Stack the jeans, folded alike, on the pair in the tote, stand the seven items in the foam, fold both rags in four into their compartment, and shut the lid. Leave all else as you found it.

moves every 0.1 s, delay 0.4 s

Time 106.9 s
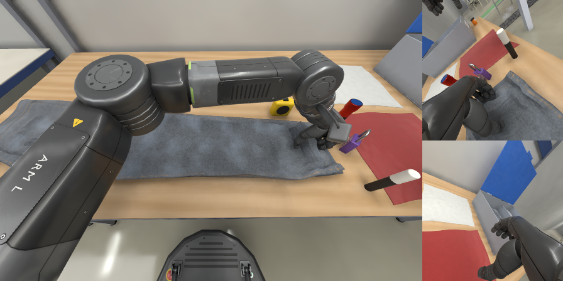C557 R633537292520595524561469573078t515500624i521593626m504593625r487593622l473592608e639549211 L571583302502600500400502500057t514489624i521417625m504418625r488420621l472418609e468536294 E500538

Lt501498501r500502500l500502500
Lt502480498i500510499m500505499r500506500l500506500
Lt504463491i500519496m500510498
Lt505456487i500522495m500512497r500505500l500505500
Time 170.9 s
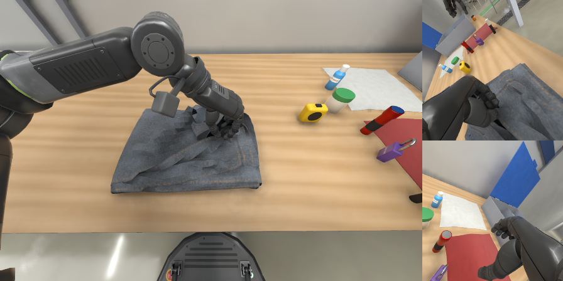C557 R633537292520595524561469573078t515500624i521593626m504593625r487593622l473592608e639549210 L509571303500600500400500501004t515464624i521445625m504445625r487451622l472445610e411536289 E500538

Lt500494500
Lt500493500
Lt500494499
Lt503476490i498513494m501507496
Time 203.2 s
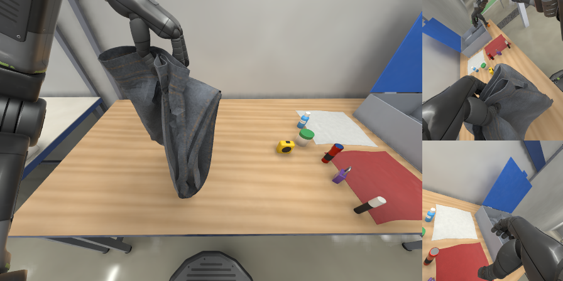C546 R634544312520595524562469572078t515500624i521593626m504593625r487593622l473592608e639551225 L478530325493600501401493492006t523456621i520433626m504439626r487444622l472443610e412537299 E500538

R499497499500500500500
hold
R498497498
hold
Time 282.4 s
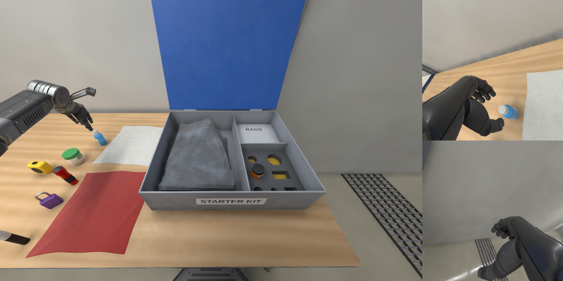C545 R634548317520595524562469572078t515500624i521593626m504593625r487593622l473592608e639550226 L362599380500600500558500418048t515485625i521421625m504422625r488421622l473419609e384552281 E500538

hold
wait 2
L500503499t500498500i500501500r500503500l500503500
L500507499t500493500i500503500m500502500
L500511499t500498500i500502500r500502500l500502500e500501501
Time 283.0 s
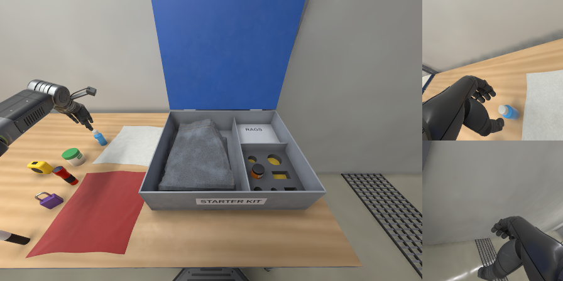C545 R634548317520595524562469572078t515500624i521593626m504593625r487593622l473592608e639550226 L362599380500600500558500418048t515485625i521421625m504422625r488421622l473419609e384552281 E500538

L500513499t500496500i500502500l500501500
L500514500t500501500m500502500
L500514499i500501500m500501500
L500512500
L500508499
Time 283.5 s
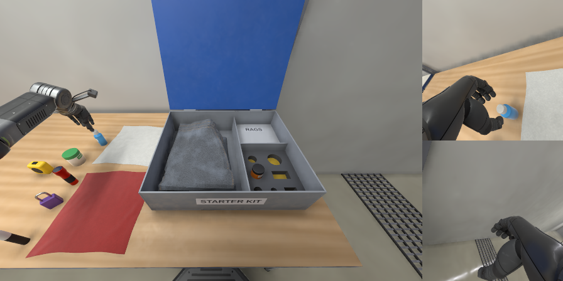C545 R634548317520595524562469572078t515500624i521593626m504593625r487593622l473592608e640550226 L362602380500600500558500418042t515480625i521423625m504423625r488424622l473421609e384553281 E500538

L500504499
L500501499
hold
hold
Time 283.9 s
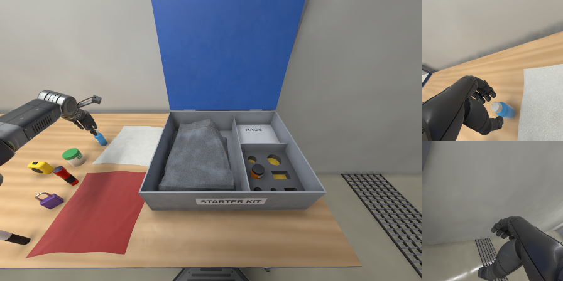C545 R634548317520595524562469572078t515500624i521593626m504593625r487593622l473592608e639550226 L362608380500600500558500418042t515481625i521424625m504425625r488424622l473422609e384555281 E500538

Lt500497500i500503500m500503500r500503500l500503500
Lt500495500i500505500m500505500r500505500l500505500
Li500505500m500505500r500505500
Lt500495500i500505500m500505500r500505500l499505500
Lt500495500i500505500m500505500r500505500l499505500
Lt500495500i500505500m500505500r500505500l500505500
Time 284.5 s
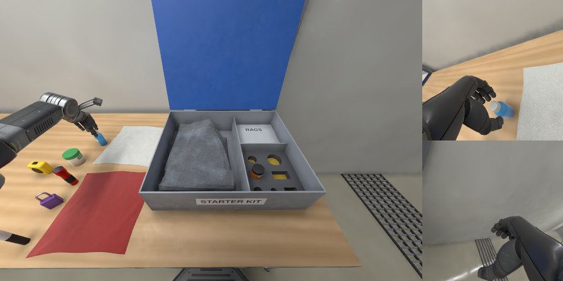C545 R634548317520595524562469572078t515500624i521593626m504593625r487593622l473592608e639550226 L362609380500600500558500418041t515481625i521425625m504425625r488424622l473422609e384556281 E500538

Lt500495500i500505500m500505500r500505500l500505500
Lt500495500i500505500m500505500r500505500l500505500
Lt500495500i500505500m500505500r500505500l500505500
Lt500495500i500505500m500505500r500505500l500505500
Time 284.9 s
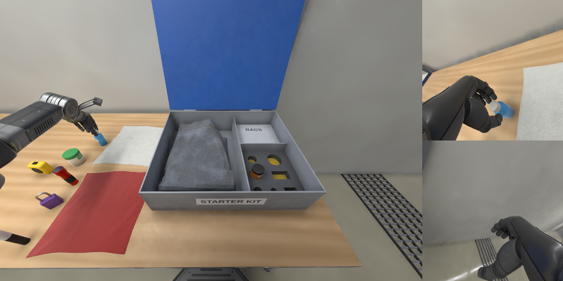C545 R634548317520595524562469572078t515500624i521593626m504593625r487593622l473592608e639550226 L362609380500600500558500418030t515476625i521431625m504431625r488430622l472428609e384556281 E500538

Lt500500499i500501500m500505500r500505500l500505500
Lt500495498i500503499m500501499r500505500l500505500
Lt501488496i500506498m500502498
Lt502481494i500508497m500502498
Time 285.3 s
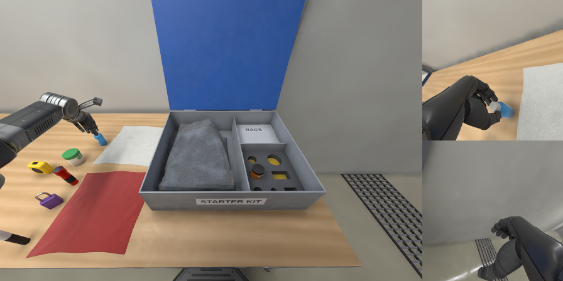C545 R634548317520595524562469572078t515500624i521593626m504593625r487593622l473592608e639550226 L362609380500600500558500418018t515470625i521436626m504437625r488436622l472434609e384556281 E500538

Lt502481494i499509497m500504498
Lt501483495
Lt500490498i499508498
hold
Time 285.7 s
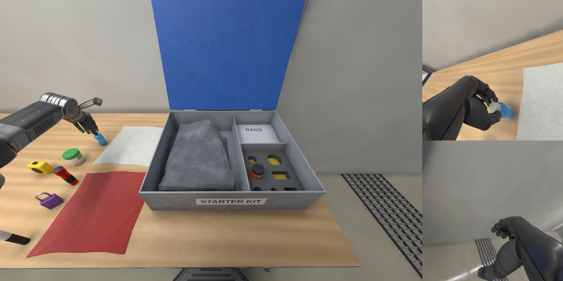C545 R634548317520595524562469572078t515500624i521593626m504593625r487593622l473592608e639550226 L362609380500600500558500418016t515469624i521438626m504439625r488443622l472441609e384556281 E500538

hold
Lt501489497m501504499
hold
hold
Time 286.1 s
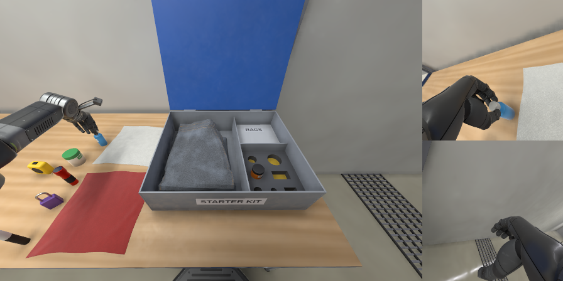C545 R634548317520595524562469572078t515500624i521593626m504593625r487593622l473592608e639550226 L362609380500600500558500418014t515466624i521438626m503438625r488444622l473441609e384556281 E500538

L500492499499501500500
L501484499
L502474499
L503468497
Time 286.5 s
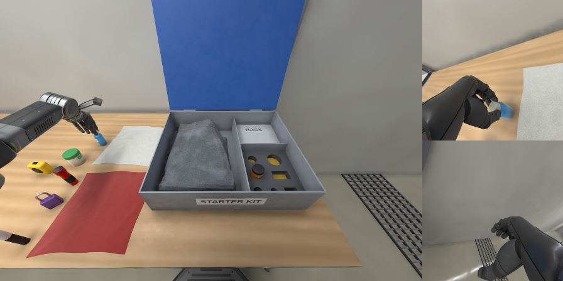C545 R634548317520595524562469572078t515500624i521593626m504593625r487593622l473592608e639550226 L362609380500600500558500418014t515468625i521438626m504439625r488444622l473441609e384556281 E500538

L506462495500502500500t501487496
L511462493500504500500t501485495i500509497m500505498
L519463491500506500500t501484494i499510496e493484491
L528465489500507500500e492484488
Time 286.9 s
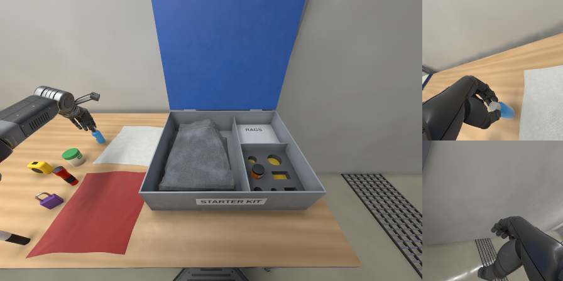C545 R634548317520595524562469572078t515500624i521593626m504593625r487593622l473592608e640550226 L362604380500600499557500418014t515468625i521438626m504439626r488444622l473441609e384554281 E500538

L536468486500507500500
L540471485500507499500t501485495m501506497
L541475485500507499500
L540480486499507500500
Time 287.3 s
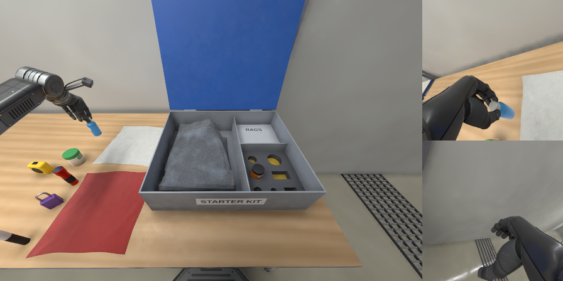C545 R634548317520595524562469572078t515500624i521593626m504593625r487593622l473592608e640550226 L368587377500600500552500415014t515467624i521438625m504438626r488444622l473441609e382548278 E500538

L539484487499508500500
L540487487500510499500
L540488486500511499500e498494496
L541489486500510500500
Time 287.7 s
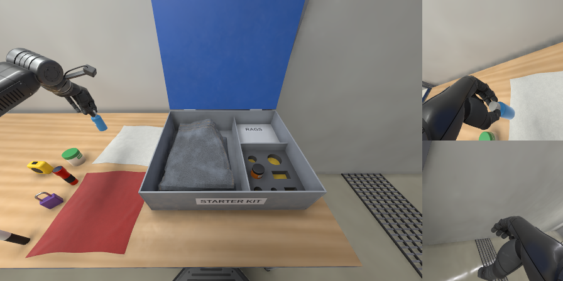C545 R634547317520595524562469572078t515500624i521593626m504593625r487593622l473592608e639550226 L384576371500600500543500410014t515467624i521438625m504439625r488444622l473441609e379544273 E500538

L543489486500510500500
L544491486500511500500
L544491486499511499500
L544493487499510499500e505494506
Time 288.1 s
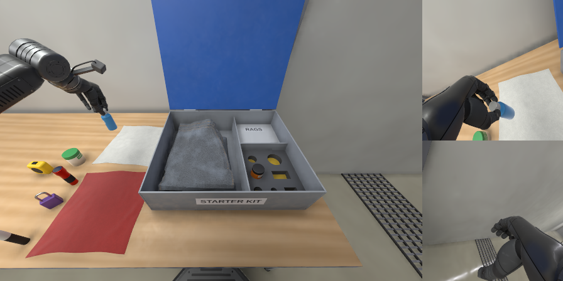C545 R634548317520595524562469572078t515500624i521593626m504593625r487593622l473592608e639550226 L401571366500600500531500405014t515467624i521438625m504439625r488444622l473441609e378542272 E500538

L544494488500510499500e507493509
L544495489500510500500e510493510
L544497490500510500500e510496512
L545497491500511500500e513494514
